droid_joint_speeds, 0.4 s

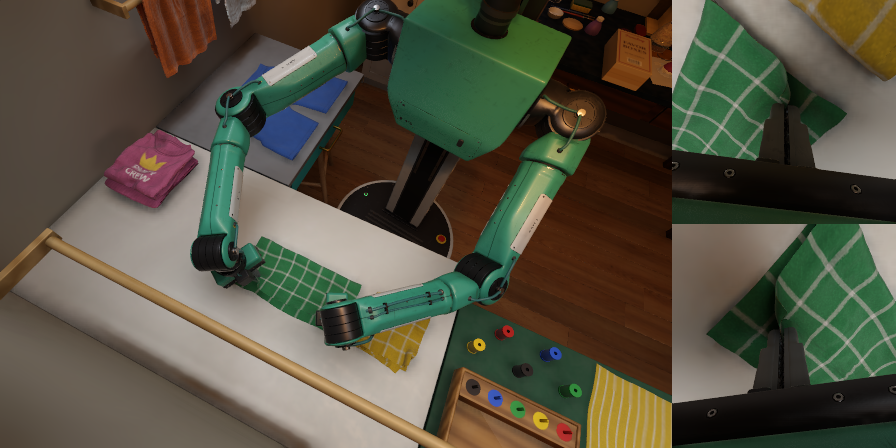R joints 70 27 -75 65 -94 95 149, 673 -192 807, -27 12 -96, -88 38 30, 2. L joints 53 6 -44 67 56 -110 167, 643 35 806, -26 -17 -95, 79 53 -31, 2. Torso joints 598. Base. Camera 866 102 1664, -45 -21 -87, -56 83 9

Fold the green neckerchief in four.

[0.00, 0.00, 0.00, -0.01, -0.01, -0.01, 0.01, 0.97, 0.01, 0.00, -0.01, -0.02, -0.01, 0.01, -0.03, 0.97, 0.000, 0.000, 0.000, 0.000]
